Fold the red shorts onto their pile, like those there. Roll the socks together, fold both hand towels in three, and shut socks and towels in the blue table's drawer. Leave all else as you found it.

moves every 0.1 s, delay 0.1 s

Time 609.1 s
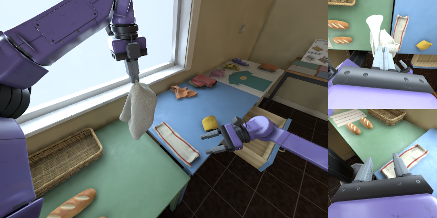C541 R537615318410543498491485598053e626579245 L472553341500600500580500560005e414534292 E509541

R505492501497505512500 L520484483500480500500e514485492
R505492501497505513500 L520485484500480500500e515485491
R506492501497505513500 L520485484500481500495e515487492
R506492501496506513500 L520486485500481500500e515490494
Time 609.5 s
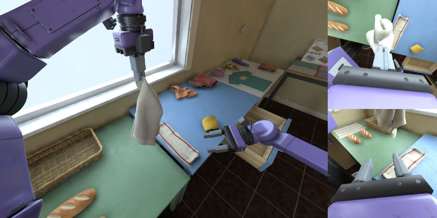C541 R539612319405531502499488599053e627581242 L478548335500600500565500576004e419529289 E509541

R506492502496506513500 L520487485499481500500e515490494
R506492501496506513500 L520489485500480500500e515490493
R506492502496505512500 L520490485500480500500e515491494
R506492501497505512503 L520492486500480500500e514493495
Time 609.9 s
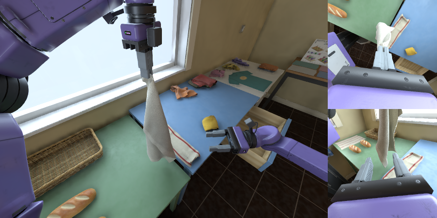C541 R541610319402517507506493600053e628583239 L484544331500600500547500588003e424526287 E509541

R506492501497505512500 L520493487500481499500
R505493501497505511500 L518494488500482499500
R505494501497504509500 L515496490500485499500
R504495501498503507500 L511497492500488500500
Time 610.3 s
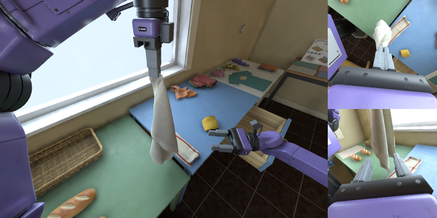C541 R543607320401505512512498599056e628584237 L491542327500600500528500596003e427525287 E509541

R502497501499502505500 L507499495500492500500
hold
hold
hold
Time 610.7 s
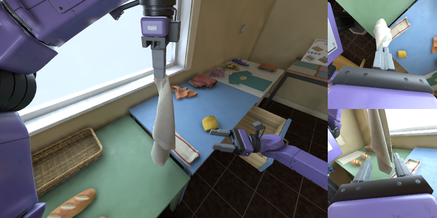C541 R544606320401500515515500599056e629585237 L493541325500600500520500598003e428525287 E509541

hold
R500500499
hold
hold
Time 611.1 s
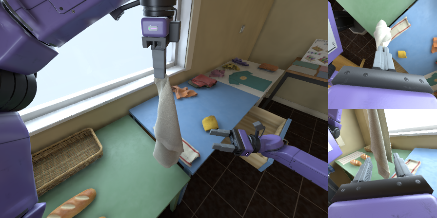C541 R544606320401500515515500599056e629585237 L493541325500600500519500598003e429525287 E509541

hold
hold
hold
hold
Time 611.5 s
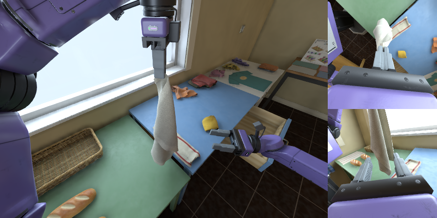C541 R544606320401500515515500599056e629585237 L493541325500600500519500598003e429525287 E509541

hold
hold
hold
hold
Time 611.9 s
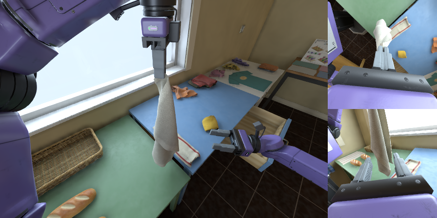C541 R544606320401500515515500599056e629585237 L493541325500600500519500598003e429525287 E509541

hold
hold
hold
hold
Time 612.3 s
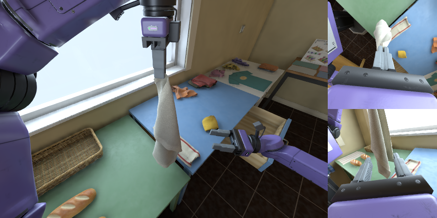C541 R544606320401500515515500599056e629585237 L493541325500600500519500598003e429525287 E509541

hold
hold
hold
hold
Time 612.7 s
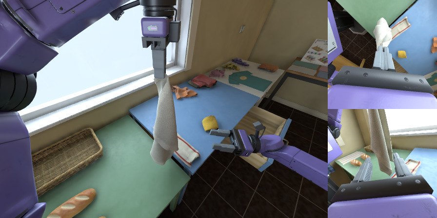C541 R544606320401500515515500599056e629585237 L493541325500600500519500598003e429525287 E509541

hold
hold
hold
hold
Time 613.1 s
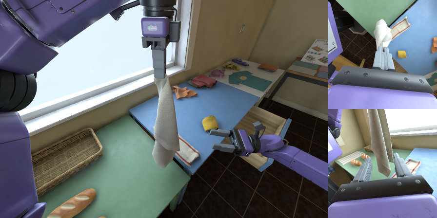C541 R544606320401500515515500599056e629585237 L493541325500600500519500598003e429525287 E509541

hold
hold
hold
hold
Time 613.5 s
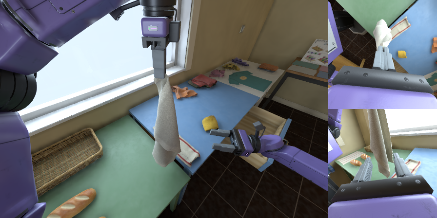C541 R544606320401500515515500599056e629585237 L493541325500600500519500598003e429525287 E509541

hold
hold
hold
hold
